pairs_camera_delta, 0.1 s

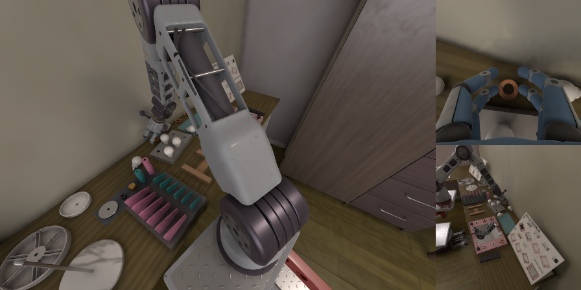R -355 -48 788, -51 51 69, 22 -70 68, 32, tips 18 -24 147, 18 24 146, -18 26 147, -18 -26 147. Base. Camera 571, 0 -70 -72

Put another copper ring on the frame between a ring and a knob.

position x=+17 y=-30 z=-31 rotation rx=+0.0 ry=-1.2 rz=-1.3 grip=+1 thumb thumb_x=+0 thumb_y=+0 thumb_z=+0 index index_x=+0 index_y=+0 index_z=+0 middle middle_x=+0 middle_y=-3 middle_z=+0 ring ring_x=+0 ring_y=+3 ring_z=-1 | base forward=+0 left=+0 turn_left=+0.0
